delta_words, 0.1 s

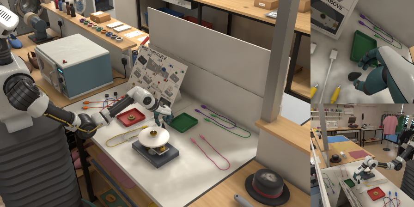R -6 1043 1397, 0 100 0, 90 1 44, 32, tips 15 24 124, 24 70 125, 6 70 125, -10 40 66, -22 39 60. Camera 1955, -2 55 83, 100 5 0

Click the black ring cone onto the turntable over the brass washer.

R left 1 down 26 tipaway 0 close 8t500505500i500496500m500496500r500500500l501500499
